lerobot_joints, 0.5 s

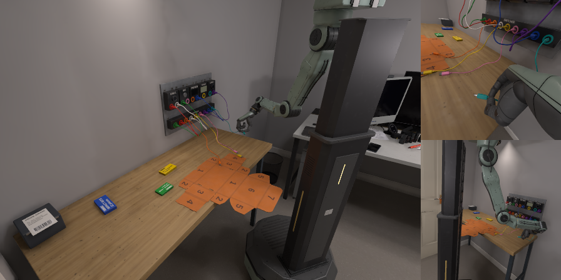R joints 1 18 69 43 -94 -61, 517 147 47, -39 15 -91, 37 93 0, 0, tips 23 48 128, 25 63 131, 8 53 78, -14 50 69. Torso joints 784. Base. Camera -739 787 689, 85 -26 -45, -30 -96 0
{"j1.pos": 1.1, "j2.pos": 17.6, "j3.pos": 69.4, "j4.pos": 43.0, "j5.pos": -93.7, "j6.pos": -60.6, "grip.pos": 0, "thumb_x.pos": 23.0, "thumb_y.pos": 47.6, "thumb_z.pos": 128.5, "index_x.pos": 25.0, "index_y.pos": 62.9, "index_z.pos": 131.2, "middle_x.pos": 7.9, "middle_y.pos": 52.5, "middle_z.pos": 78.5, "ring_x.pos": -13.6, "ring_y.pos": 49.8, "ring_z.pos": 69.4, "t1.pos": 784.4, "forward.pos": 0.0, "left.pos": 0.0, "turn_left.pos": 0.0}

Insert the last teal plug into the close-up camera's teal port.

{"j1.pos": -1.5, "j2.pos": 5.8, "j3.pos": 97.2, "j4.pos": 37.0, "j5.pos": -83.0, "j6.pos": -29.4, "grip.pos": 0, "thumb_x.pos": 28.0, "thumb_y.pos": 76.6, "thumb_z.pos": 107.5, "index_x.pos": 32.0, "index_y.pos": 34.9, "index_z.pos": 107.2, "middle_x.pos": 7.8, "middle_y.pos": 53.5, "middle_z.pos": 76.1, "ring_x.pos": -13.6, "ring_y.pos": 52.2, "ring_z.pos": 67.5, "t1.pos": 784.4, "forward.pos": 0.0, "left.pos": 0.0, "turn_left.pos": 0.0}
